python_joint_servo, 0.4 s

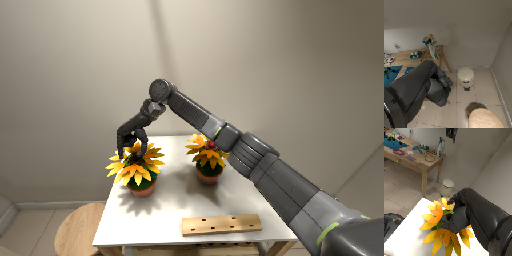R joints 68 7 -50 60 89 -84 -29, 504 53 1036, -32 12 -94, 21 98 5, 20, tips 18 27 117, 15 82 129, 6 43 74, -10 40 66, -22 38 60. L joints 78 73 -67 85 45 -94 111, 487 610 1096, 34 4 -94, 15 -99 2, 0, tips 21 -44 80, 18 -47 124, 6 -44 74, -10 -40 67, -22 -39 60. Torso joints 362. Base. Head -16 39. Camera 77 -20 1465, 74 -22 -64, -28 -96 0
right.servo_j([1.190, 0.126, -0.878, 1.047, 1.559, -1.472, -0.507])
right.gripper.move(0.020)
right.move_thumb(0.018, 0.027, 0.117)
right.move_index(0.015, 0.082, 0.129)
right.move_middle(0.006, 0.043, 0.074)
right.move_ring(-0.010, 0.040, 0.066)
right.move_little(-0.022, 0.038, 0.060)
left.servo_j([1.357, 1.272, -1.176, 1.479, 0.781, -1.645, 1.935])
left.gripper.move(0.000)
left.move_thumb(0.021, -0.044, 0.080)
left.move_index(0.018, -0.047, 0.124)
left.move_middle(0.006, -0.044, 0.074)
left.move_ring(-0.010, -0.040, 0.067)
left.move_little(-0.022, -0.039, 0.060)
torso.move(0.362)
base.move(0.000, 0.000, 0.000)
head.move(-0.281, 0.682)

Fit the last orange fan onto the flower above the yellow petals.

right.gripper.move(0.072)
right.move_thumb(0.015, -0.012, 0.123)
right.move_index(0.015, 0.106, 0.123)
right.move_middle(0.006, 0.044, 0.074)
right.move_ring(-0.010, 0.040, 0.067)
right.move_little(-0.021, 0.039, 0.060)
left.move_thumb(0.021, -0.044, 0.081)
left.move_index(0.018, -0.048, 0.125)
left.move_middle(0.006, -0.043, 0.074)
